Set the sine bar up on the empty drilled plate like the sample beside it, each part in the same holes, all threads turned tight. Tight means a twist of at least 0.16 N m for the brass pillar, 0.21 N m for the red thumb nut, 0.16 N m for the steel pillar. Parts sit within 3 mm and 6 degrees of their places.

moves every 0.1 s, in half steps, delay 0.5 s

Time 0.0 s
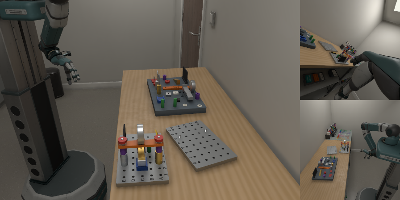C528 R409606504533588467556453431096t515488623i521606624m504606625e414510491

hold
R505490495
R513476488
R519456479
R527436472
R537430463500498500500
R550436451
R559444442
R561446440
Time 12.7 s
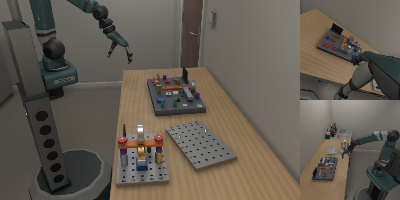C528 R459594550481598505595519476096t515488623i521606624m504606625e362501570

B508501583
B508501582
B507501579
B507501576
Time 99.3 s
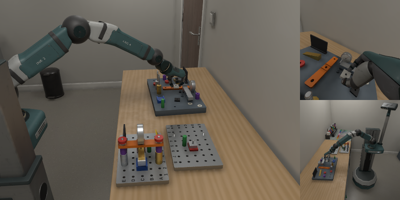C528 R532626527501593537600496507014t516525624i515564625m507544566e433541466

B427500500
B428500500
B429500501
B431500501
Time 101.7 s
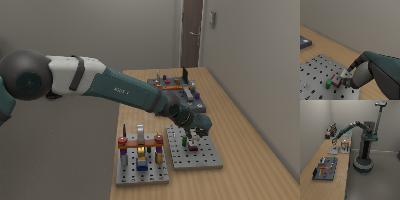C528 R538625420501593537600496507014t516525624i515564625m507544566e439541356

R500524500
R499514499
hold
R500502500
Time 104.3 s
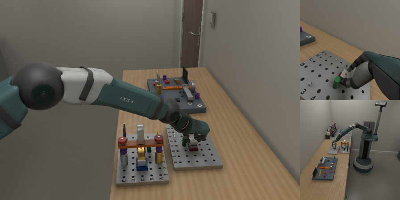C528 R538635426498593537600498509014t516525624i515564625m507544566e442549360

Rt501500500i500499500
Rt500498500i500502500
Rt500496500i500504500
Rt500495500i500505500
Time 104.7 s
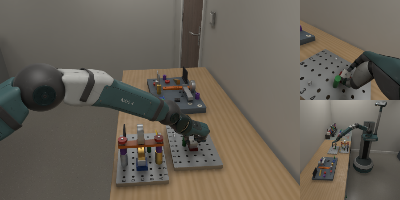C528 R538636426499593537600498509014t515525625i515564625m507544566e442550360

Rt500498500i500505500m500500501
Rm500499505
Rt500501500i500502500m500500506
R499494499m499500505
R499484499m499500504
R500472497m500500502
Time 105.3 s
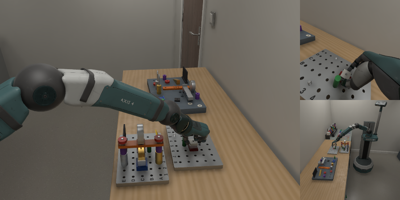C528 R538636426498593537600498509020t515521625i515568625m507544566e442550360

R500460494m500500502
R500458473500502500500
R499466442499506501500
R501478416499510501500
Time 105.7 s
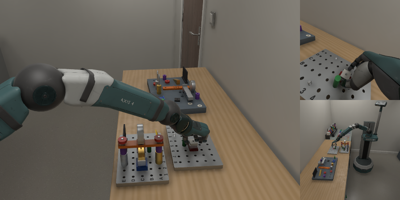C528 R538636426499593537600498509022t516521625i515572625m507544572e442550360

R503490404497510500500
R502496400496512501500
R502500397497512503500
R501500395497512503500
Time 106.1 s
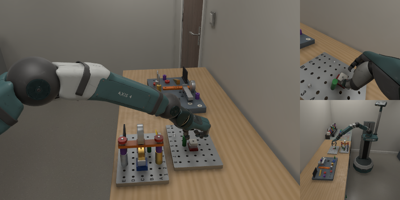C528 R538629423499593537600498508021t516521625i515572625m506544574e441545358

R502502397496512501500
R502502405496512501500
R502502418497510503500
R502500436499508501500
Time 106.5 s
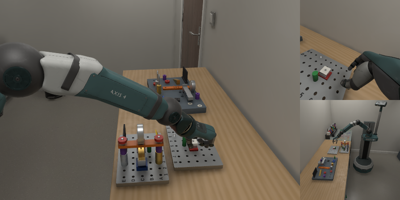C528 R538626404501594535600498500021t516521625i515572625m506544574e439536350

R503502455499506501500
R502500472
hold
R499500496500500500500
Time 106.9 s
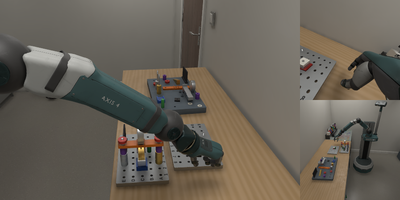C528 R538626383504594533600499491021t516521625i515572625m506544574e437531341

hold
hold
B502500500
B507500500
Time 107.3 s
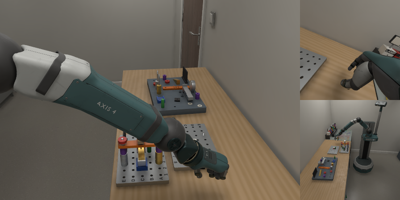C528 R539627373504595532599500487021t516521625i515572625m506544574e437529338

B514500500
R500500503 B522500500
B530500500
B538500499
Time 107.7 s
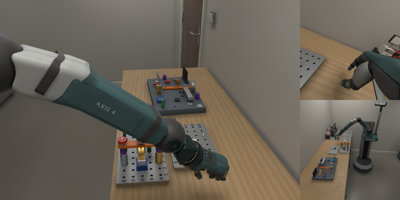C528 R539627373504595532599500486021t516521625i515572625m506544574e437529337

B544500499
B550500499
B556500499
B561500499
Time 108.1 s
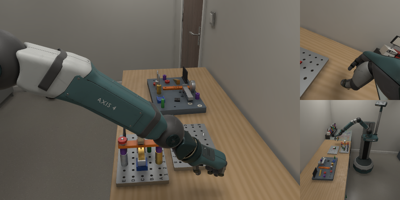C528 R538627378504595532599500487021t516521625i515572625m506544574e436529343

B565500499
B568500499
B571500499
B573500499
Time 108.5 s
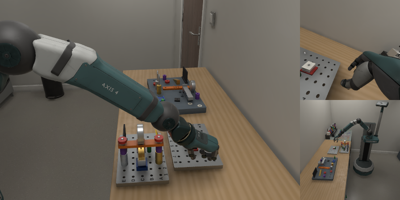C528 R538627396504595532599500486021t516521625i515572625m506544574e435529361

B573500499
B573500499
B573500499
B572500499
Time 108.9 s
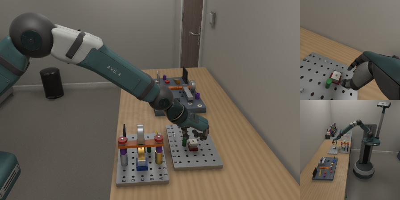C528 R536627422504595532599500486021t516521625i515572625m506544574e434529387

B570500499
B566500499
B561500499
B557500499
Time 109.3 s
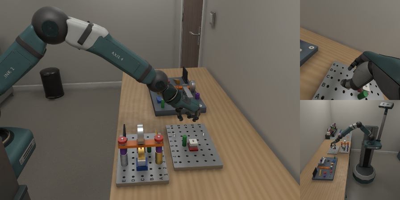C528 R535627453505595532599500486021t516521625i515572625m506544574e433529418

B551500499
B546500499
B539500500
B532500500
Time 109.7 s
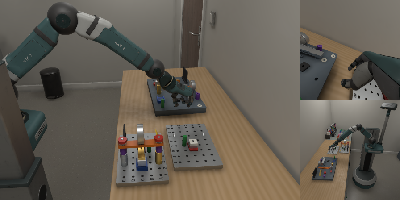C528 R534627482505595531599500486021t516521625i515572625m506544574e431529448

B524500500
B517500500
B509500500
hold
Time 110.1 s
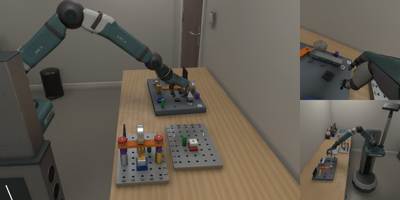C528 R533627504505595531599500485021t516521625i515572625m506544574e430529470

hold
hold
hold
R497492506t500498500i500502500
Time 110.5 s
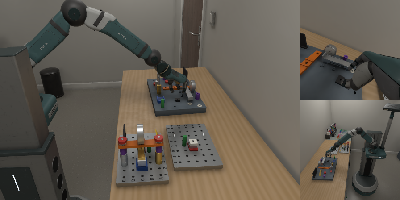C528 R532627515505595531599500485021t516521625i515572625m506544574e430529481

R494488505
R494502505500498500500i500502500
R497524506
R498534504
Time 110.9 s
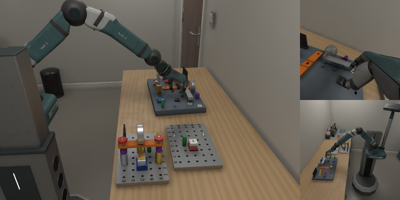C528 R532627515505595532599500485021t516521625i515572625m506544574e430529481

R499532501
R500520500
R500512500
R500506500
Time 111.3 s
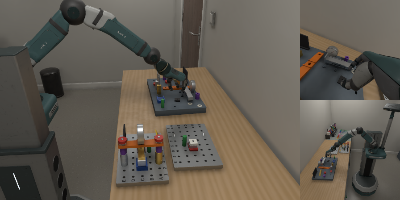C528 R531626516505595532599500486024t516520625i515574625m506544574e429528482

hold
hold
hold
R500512500
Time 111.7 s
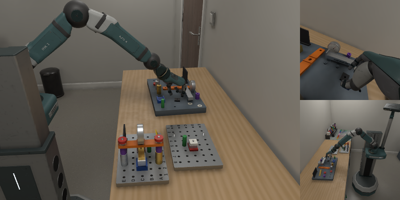C528 R531632517504595532599500486024t515519625i515574625m506544574e431531483

R499524499
R499526499
R496522498
R492512500
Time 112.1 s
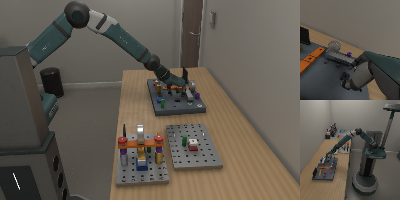C528 R531633517504595532599500486024t515519625i515574625m506544574e432531483

R487504501
R486498502
R486498502
R489498502
